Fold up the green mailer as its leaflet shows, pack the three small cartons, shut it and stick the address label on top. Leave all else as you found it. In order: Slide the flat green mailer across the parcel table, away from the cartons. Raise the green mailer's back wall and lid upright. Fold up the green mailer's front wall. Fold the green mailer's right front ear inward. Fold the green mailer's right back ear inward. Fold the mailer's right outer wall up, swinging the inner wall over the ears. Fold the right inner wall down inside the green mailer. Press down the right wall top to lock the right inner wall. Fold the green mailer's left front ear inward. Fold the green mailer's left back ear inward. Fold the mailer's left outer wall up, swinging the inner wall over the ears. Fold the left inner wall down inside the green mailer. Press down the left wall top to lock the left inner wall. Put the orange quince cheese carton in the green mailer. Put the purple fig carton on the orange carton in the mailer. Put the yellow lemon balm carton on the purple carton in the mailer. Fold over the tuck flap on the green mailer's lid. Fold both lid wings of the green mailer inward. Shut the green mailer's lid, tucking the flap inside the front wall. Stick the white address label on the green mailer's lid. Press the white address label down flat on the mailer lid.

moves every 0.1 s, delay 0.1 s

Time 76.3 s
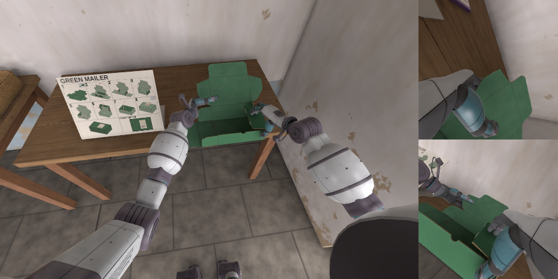C555 R559664388477592532470462588100t521498653i530618654m505618654e626634244 L502660431586501551542443429070t521487653i530396655m506397654e442645272

L499489490504510507500e453490508
Rm501497501 L498490489505512507500i501502500e457488508
L498489489505513507500e459486509
L499491489505512507500i501504500e463486509
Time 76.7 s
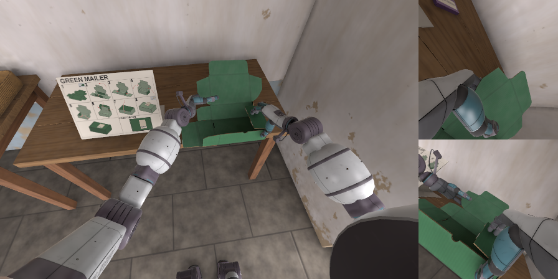C555 R560663388477592533471461587100t521497653i530618654m505617654e626634243 L502655427592506539537452421071t521487653i530394654m506397654e425641275

L500493493504508505500i500505500
Ri500500501m502499501 Li500506500
Li500507500
hold
